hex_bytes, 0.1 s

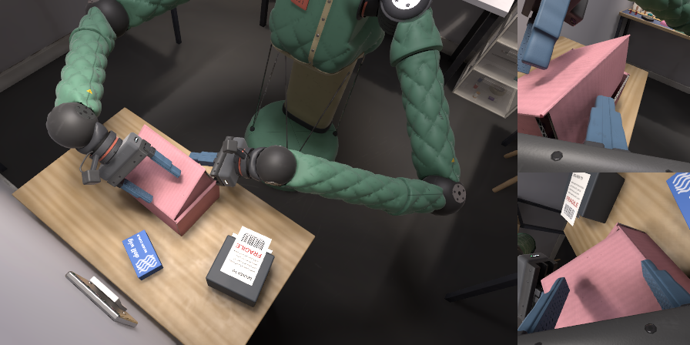R -171 649 340, 72 65 -24, -69 62 -36, 88. L -104 660 422, -90 34 27, 29 -1 96, 0. Base. Camera 788, 7 86 51, 100 -8 0

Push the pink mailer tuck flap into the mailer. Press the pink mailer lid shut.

7A87E08356D98AB6993337CA8317FC800800800FFC800800800
